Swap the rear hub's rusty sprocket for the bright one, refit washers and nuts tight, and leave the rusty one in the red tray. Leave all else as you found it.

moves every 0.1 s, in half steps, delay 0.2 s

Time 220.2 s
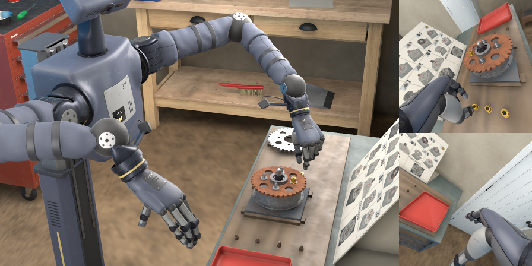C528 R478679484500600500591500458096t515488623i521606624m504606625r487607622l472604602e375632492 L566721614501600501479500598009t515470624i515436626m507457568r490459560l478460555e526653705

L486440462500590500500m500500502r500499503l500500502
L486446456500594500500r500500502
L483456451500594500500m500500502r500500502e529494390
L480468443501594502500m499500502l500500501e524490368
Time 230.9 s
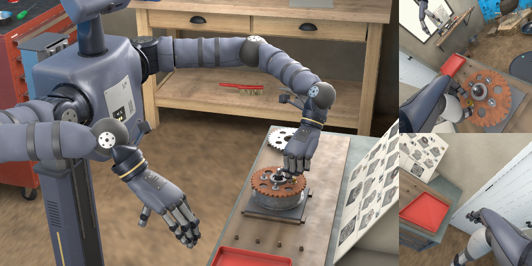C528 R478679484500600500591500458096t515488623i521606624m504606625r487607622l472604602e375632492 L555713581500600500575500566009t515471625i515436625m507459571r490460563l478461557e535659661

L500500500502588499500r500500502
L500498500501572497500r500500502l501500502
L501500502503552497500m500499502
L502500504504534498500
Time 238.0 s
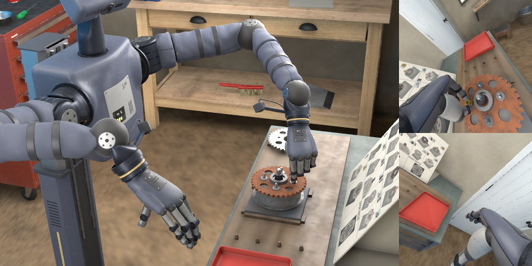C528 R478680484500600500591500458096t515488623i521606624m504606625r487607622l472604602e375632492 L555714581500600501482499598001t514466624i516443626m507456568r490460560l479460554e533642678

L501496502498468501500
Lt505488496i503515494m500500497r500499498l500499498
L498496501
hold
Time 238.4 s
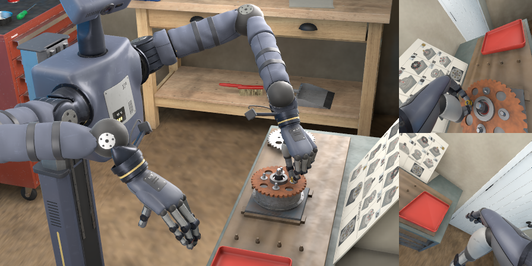C528 R478680484500600500591500458096t515488623i521606624m504606625r487607622l472604602e375632492 L555714581500600500458500591002t514466624i516443626m507456565r490459558l479460553e532636677

Lm500499499r499499499l500499499
Lt503491497i501511496l500499500
L498492501t501497499i500503499m500500501r500500501l500500501
L498490501500506500500t500501500i500499500m500501501r501501501l500501500
L498492501500526500500t500502500i500498500
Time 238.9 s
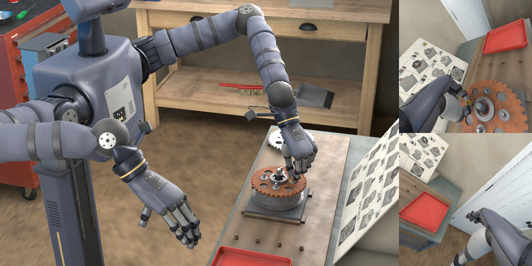C528 R478680484500600500591500458096t515488623i521606624m504606625r487607622l472604602e375632492 L555714581500600500458500591003t514466624i517443626m507455563r490458556l478458551e532635677

L498498501502548499500t500503500i500497500
L501502502500562500500t500504500i500496500
L503502501500568500500t500501500
R500500500 L503502501500574500500i499496499m500501503r500501502l501500501
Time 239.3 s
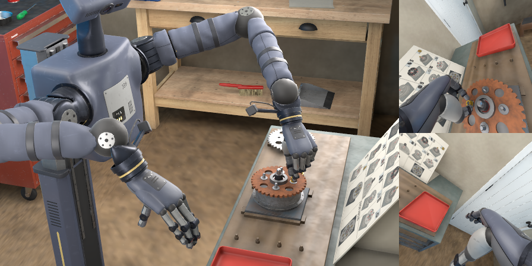C528 R478679484500600500591500458096t515488623i521606624m504606625r487607622l472604602e375632492 L555713581500600500488500599007t515469624i517439626m507456564r491459557l478459551e533644679

L500500500500584500500t501500500m500500506r499499504l501501505
L500500500500594500500r499501506
L499500498500598500500i499500500m499500507r499501504l500501503e504530412
L499502498502600499500t500501501r500500502l500501503
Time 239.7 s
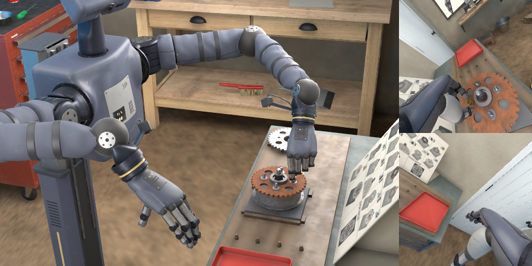C528 R478679485500600500591500458096t515488623i521606624m504606625r487607622l472604602e375632492 L555713581500600500539500592009t515470624i516436625m507457568r490459560l479460554e535657671

L500502500502602499500r500500502
L498500501502600499500m500500502r500500502l501501502e477500375
L498500501502586499500r500500502l501500502
L500498500501570497500r500500502
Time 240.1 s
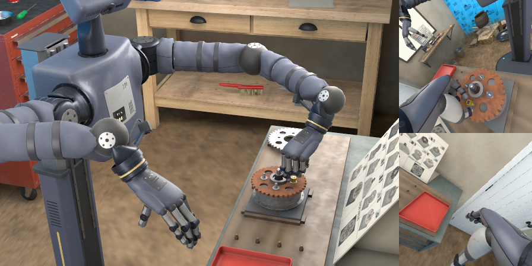C528 R478680484500600500591500458096t515488623i521606624m504606625r487607622l472604602e375633492 L555713581499600499595501532009t515471625i515436625m506457573r490460564l479461558e533659647

L501500502503550497500
L502500504503532497500i500498501
L502500504504516498500l500500501
L502500504i500497501
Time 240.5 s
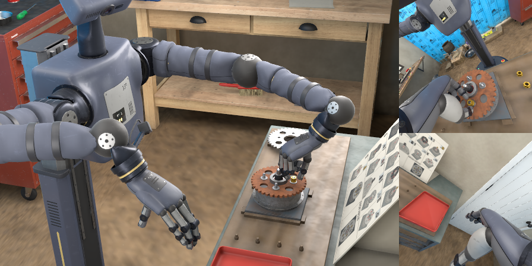C528 R478680484500600500591500458096t515488623i521606624m504606625r487607622l472604602e375633493 L555713581500600499600500495008t515471625i515438625m506457574r490460566l479461559e528660632

L501502502i499496501
hold
Lt500494500i500503501
L500506500i500504500
L500510500499498498500t500494500i501505500
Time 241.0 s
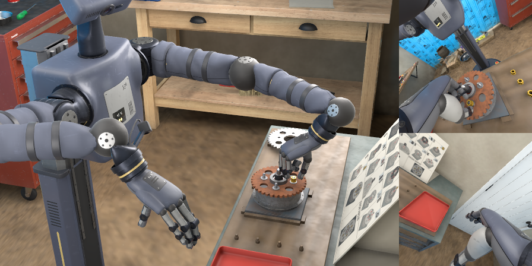C528 R478679484500600500591500458096t515488623i521606624m504606625r487607622l472604602e375633493 L555712581500600500600500491009t515471625i515437625m506457574r490460566l479461560e527660631

L503510501t500498500i501507500
L504510500499492498500t500499499i501506500
L506512500500470500500i501508499
L506512500500444500500t500494498i501507498e527500569
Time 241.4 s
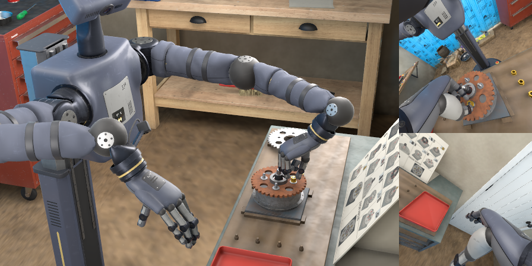C528 R478679484500600500591500458096t515488623i521606624m504606625r487607622l472604602e375633493 L554712581500600500600500492004t515468625i516441627m506457574r490460566l479461560e527659632

L504510500499416498500t501489498i501509497m500500498r500500499l500499498e540494609
L503504503499398498500t501487497i502510496m500500497r500500497l500500497
L502500504499392498500i502513495m500500497
L501500502498392501500t502488497i502514495m500500497r500500497l501500497e510486626
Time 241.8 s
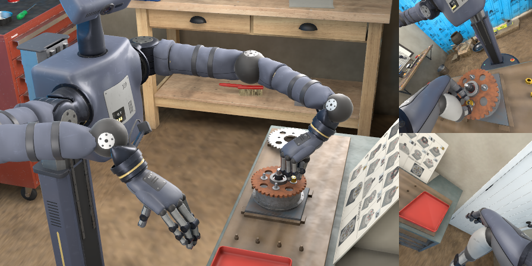C528 R478680484500600500591500458096t515488623i521606624m504606625r487607622l472604602e375633493 L555714581501600501588499548001t514466625i516442626m506457573r490460565l479461558e534659653

L501502502498394501500t503487496i502516494m500500497r500500497
L502502504497400499500t504485495i503516494m500500497l501499498e495460587
L499500503496412500500t504484495i503517494m500500497r500500497l500499498e492446562
L499500503497424499500
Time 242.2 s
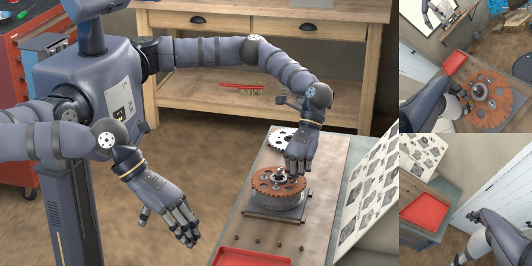C528 R478679484500600500591500458096t515488623i521606624m504606625r487607622l472604602e375632492 L555714581501600502530498595000t514465625i516442626m506457569r490460561l479461555e535654674

L499502503498430501500t503485495m500500497r500499497l500500498e488432514
L499502503498434501500
L498500501498438501500m500500497r500499498l500499498
L498500501498454501500e490458487
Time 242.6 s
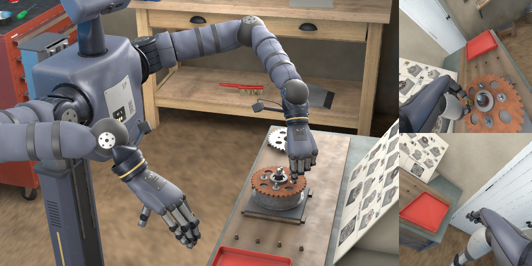C528 R478680484500600500591500458096t515488623i521606624m504606625r487607622l472604602e375632492 L555713581500600501477500597000t514465625i516442626m506456566r490459558l479460553e532639678

hold
L498500501500494500500t504485495m500499498r499499499l500499499
hold
hold
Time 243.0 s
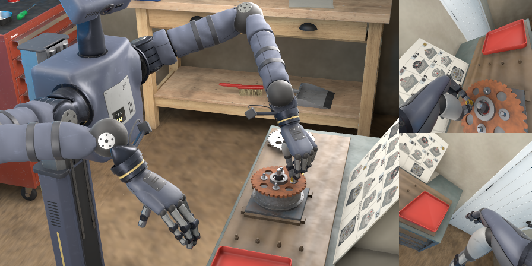C528 R478680484500600500591500458096t515488623i521606624m504606625r487607622l472604602e375632492 L555713581500600500457500591001t514465625i516442626m506456564r490459557l478459552e531634676

Lr500499499
Lt501492498i501509497
L498496501t501500500i500501500r500501500
L497496499500514500500t500502500i500499500r500501501
L498496501500538500500t500503500i500498500e510540518
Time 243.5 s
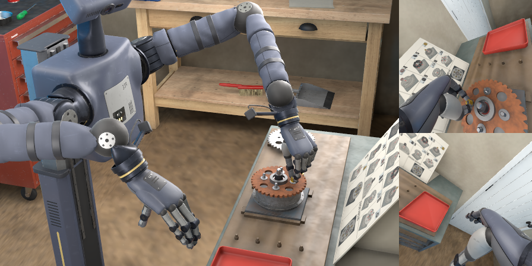C528 R478680484500600500591500458096t515488623i521606624m504606625r487607622l472604602e375632492 L555713581500600500457500590002t514465625i516441627m506455563r490458556l478458551e531634676

L500498500500556500500t501503500i500497500e515574524
L503500501500564500500t500506500i499493499m500500502r500500502l500501501
L503502503500568500500t501503500i500495499m500503504l501503503
L502500499500578500500m500501507r500501505l501502505
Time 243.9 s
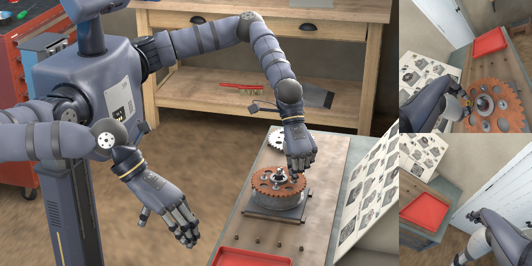C528 R478679484500600500591500458096t515488623i521606624m504606625r487607622l472604602e375632492 L555713581500600501493499600008t514470625i516438626m506455563r490459557l478458551e534646679

L499500498500588500500i500500499m500500504l500501503
L500500500500596500500i499501500m500500503l500500502
L500500500500600500500m500500502r500500502l500500502e501522404
L500500500500602500500i500501500m500500502r500500502
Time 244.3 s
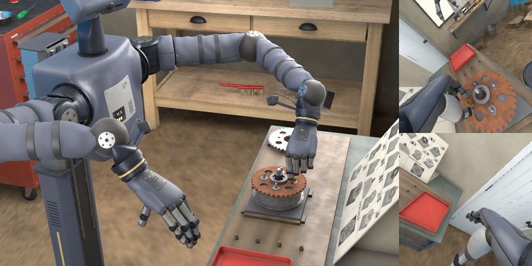C528 R478679484500600500591500458096t515488623i521606624m504606625r487607622l472604602e375632492 L555713581500600500561500579010t515471625i515435625m507457569r490460562l478461556e535658669

L500500500501602497500m500500502r500500502
L500500500501594497500m500500502r500500502l501500502
L500500500502582499500m500500502r500500502
L500500500504562498500m500500502r500500502
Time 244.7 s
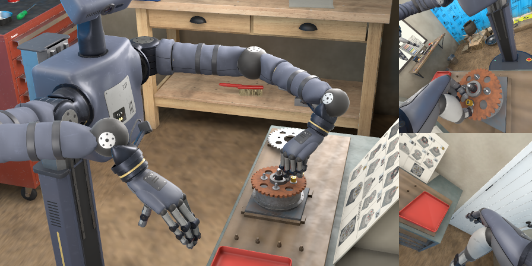C528 R478680484500600500591500458096t515488623i521606624m504606625r487607622l472604602e375632492 L555713581500600499596501526010t515471625i515436625m507457571r490460564l478461557e532660645

L499500503505542496500m500500502l500500501
L502500504503524497500i499498501
R502498504 L502500506i499497501m499499501
Li499496501
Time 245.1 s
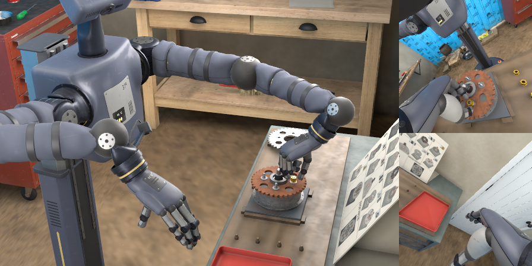C528 R478680484500600500591500458096t515488623i521606624m504606625r487607622l472604602e375632492 L555713581500600499600500492009t515471625i515438625m507457573r490460566l479461559e527660632

hold
L500502500
R499500498 L500504500t500493499i500504500
L500508500
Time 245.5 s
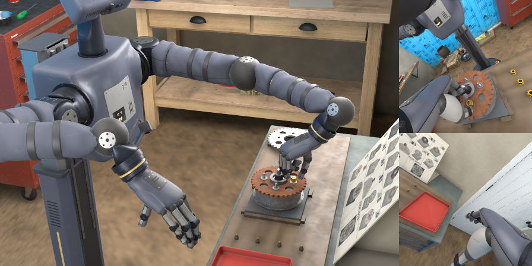C528 R478679485500600500591500458096t515488623i521606624m504606625r487607622l472604602e375632492 L555712581500600500600500492010t515471625i515437625m506456574r490460566l479461559e527660632

L503510501t500494500i501505500
Lt500501500i501506500
L504510500502484499500i501506500e507496517
R503500501 L504512500501458497500i501507499e525496554
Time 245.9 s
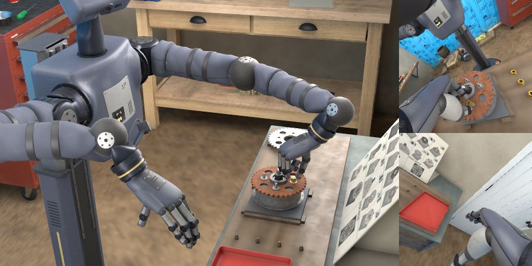C528 R478679484500600500591500458096t515488623i521606624m504606625r487607622l472604602e375632492 L555712581500600500600500492005t515467625i515439626m506456574r490460566l479461559e527660631

L505512502499432498500i501508499e535500594
L505506502499410498500t500497499i500503499e535502620
L505502502499394498500t501491498i501508497m501500499r500500499l500500499
L503500503497390499500t501486496i502515494m501500497r500500497l501500497e519492633
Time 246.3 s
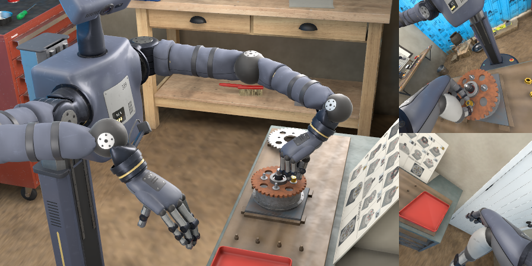C528 R478679484500600500591500458096t515488623i521606624m504606625r487607622l472604602e375632492 L555714581501600501589499545004t515468624i516442627m506456574r490460566l479461559e533660648

L503500503497390499500t502486496i503517493
R502500499 L503500503497390499500m500500497r500500497e499468605
L502500504496398500500m500500497r500500497l501500498e493446577
L502500504496416500500i503516494m500500497l500500498
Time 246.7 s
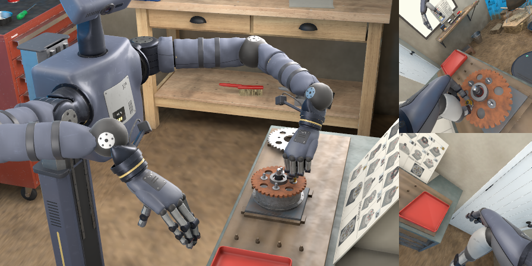C528 R478679484500600500591500458096t515488623i521606624m504606625r487607622l472604602e375632492 L555714581501600502538498593001t515466624i516443626m507456571r490460563l479461556e535656673

L502500504498428501500m500500497r500500497l500500498
L502500504498432501500m500500497r500500497l500500498
L499500503498436501500e488428492
L499498503497446499500m500500497r500499497l500499498e490446487
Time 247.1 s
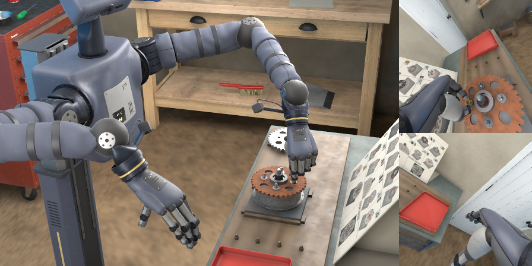C528 R478679484500600500591500458096t515488623i521606624m504606625r487607622l472604602e375632493 L555714581500600501476500597001t515466624i517443626m507456567r490460559l479461554e533643679

L499500503499468498500
hold
R499498503 L498500501m500499498r500499499l500499499
hold
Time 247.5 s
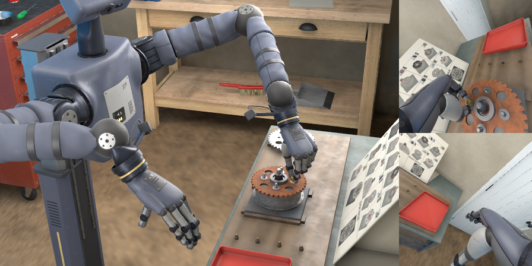C528 R478680484500600500591500458096t515488623i521606624m504606625r487607622l472604602e375632492 L555714581501600500457500590001t515466624i517443626m507456564r490459557l479460552e532636677

Lt502489496i502515494r499499499l500499499
R500500500 L499498503t501493498i501509497
L499496503t500498500i500502500m500500501r500501500
L499494503500508500500t500501500i500499500r501501501l500501501
L498494501500530500500t500502500i500498500
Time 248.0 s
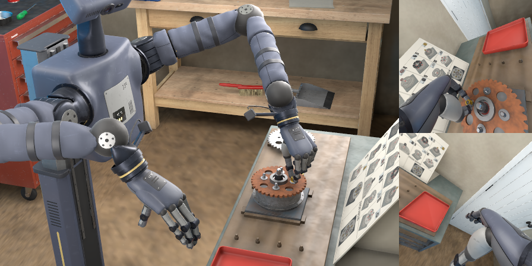C528 R478680484500600500591500458096t515488623i521606624m504606625r487607622l472604602e375632492 L555714581501600500457500591003t515466624i516442626m507455563r490458556l478459551e532636677

L500498500501550502500t500504500i500498499
L500500500501562502500t500505500i500497499
L501500502500568500500t500502500
L503500501500574500500i499496500m500501502r500500501l501500501
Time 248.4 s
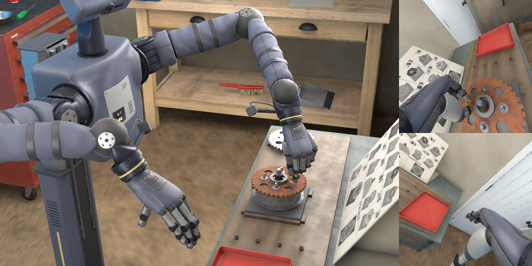C528 R478679484500600500591500458096t515488623i521606624m504606625r487607622l472604602e375632492 L555713581500600501489499599008t514470624i516439626m507455564r491459557l478460552e533644679

L500500500500586500500i499498500m500502504r499501502l500500503
L499500498500596500500m500500503r499499504
L499500498500600500500m500502504r499500504e503528410
L500502500500600500500m500502504r500500503l501502503
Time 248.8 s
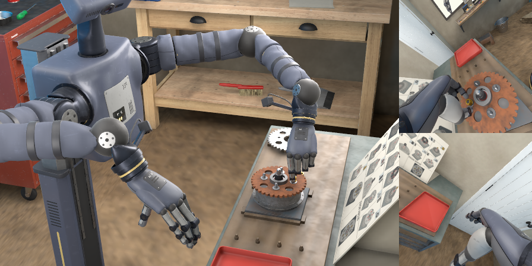C528 R478679485500600500591500458096t515488623i521606624m504606625r487607622l472604602e375632492 L555713581501600501549499587009t515470624i515436626m507457567r490460559l478460554e535657671

L500500500500602500500m500502504r500500502l501502503
L500500500502598499500r500500502l501501503
L499500498504584498500m500499502r500500502e469492385
L500500500504568498500r500500502l500500502
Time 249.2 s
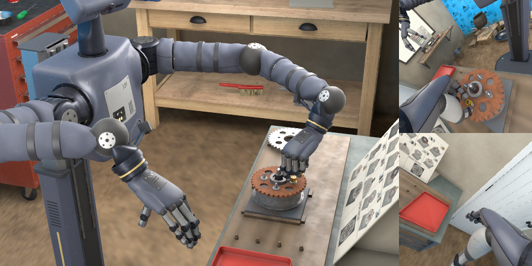C528 R478679484500600500591500458096t515488623i521606624m504606625r487607622l472604602e375632492 L555713581500600499592501539008t515470624i515436626m507459571r490459563l479462557e533660647

L499500503503548497500r500500502
L500500504503530497500m499499501l500500501
Li499496501m499499501
hold
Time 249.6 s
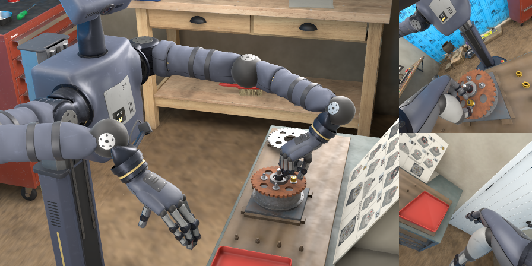C528 R478680484500600500591500458096t515488623i521606624m504606625r487607622l472604602e375632492 L555713581499600499600501495007t515470624i516439625m507458572r490459565l478462559e528659632

Li499494501m500499501
L503502501501500497500
hold
Li499496501
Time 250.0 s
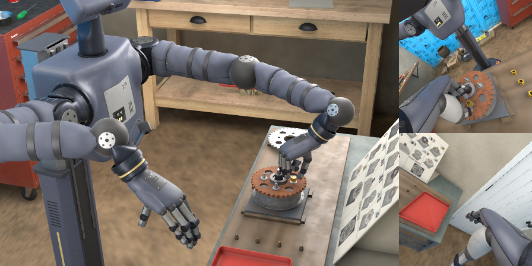C528 R478679484500600500591500458096t515488623i521606624m504606625r487607622l472604602e375632492 L555712581500600500600500492009t515470624i515437625m506457574r490459566l478461559e527659632

L503504501t500496501i500502501
L503506501t500496500i500504500
L503510501t501495500i501505500
Lt501499500i501506500
L506510500501490497500i501506500
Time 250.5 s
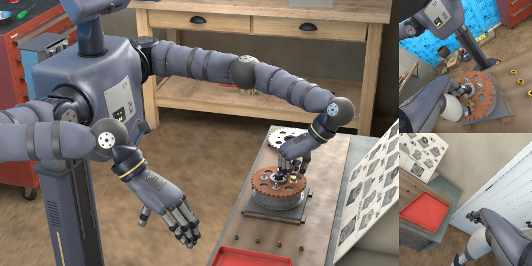C528 R478679484500600500591500458096t515488623i521606624m504606625r487607622l472604602e375632492 L554712581499600499600501491006t515468625i515438626m506456574r490459566l478461559e527659632

L507512501503466497500i501507499
L507512501501440497500t500498499i501508499
L507512501501416497500i500507499e536498611
L505504502501398497500t501493498i501505498
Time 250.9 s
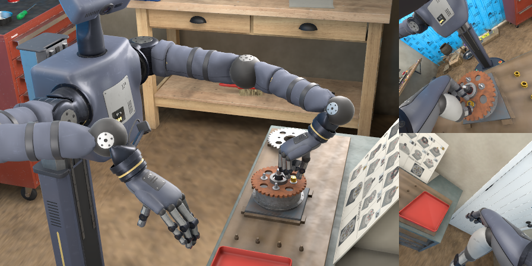C528 R478680484500600500591500458096t515488623i521606624m504606625r487607622l472604602e375632492 L555713581500600500599500514004t515469625i516443626m506456574r490459566l478461559e530660640

L504500505499390498500t501489497i502512495m500500498r500500498l501499498
L504500505497390497500t502484496i503517493m500500497r500500497e512484630
L502498504497394499500m500500497l501499497
L502498504497400499500t502487496m500500497r500500497e495456585
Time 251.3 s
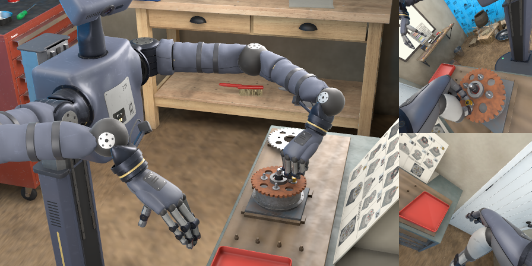C528 R478679484500600500591500458096t515488623i521606624m504606625r487607622l472604602e375632493 L555714581500600501569499573002t514466624i516442626m506456573r490459565l479461558e535658666

L502498504497412499500i503517494m500500497r500500497l500500498e492444558
L501500502499424498500m500500497l500500498
L499500503499430498500t501488496m500500497r500500497l500500498e489428509
L499498503497436499500
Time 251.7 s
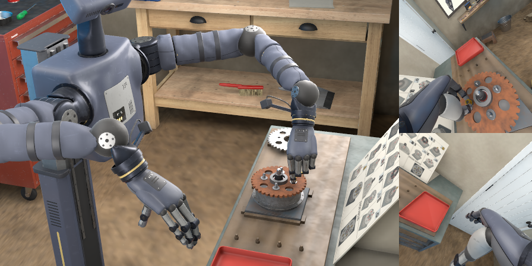C528 R478680484500600500591500458096t515488623i521606624m504606625r487607622l472604602e375632492 L555714581500600501506499600001t515465624i516442626m506456569r490459561l479460556e534648678

L499498503497440499500m500500497r500499497l500499498
L499498503497456499500
hold
Lm500499497r500499498l500499498
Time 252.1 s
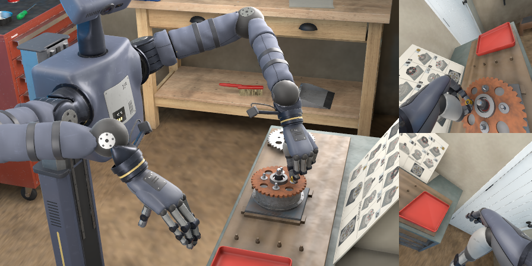C528 R478680484500600500591500458096t515488623i521606624m504606625r487607622l472604602e375632492 L555714581501600500459500591001t515465624i516442626m506456565r490459558l478459553e531635676

L498498501500500500500
hold
Lt501488496i502516494r499499499
Lt501494498i501508497
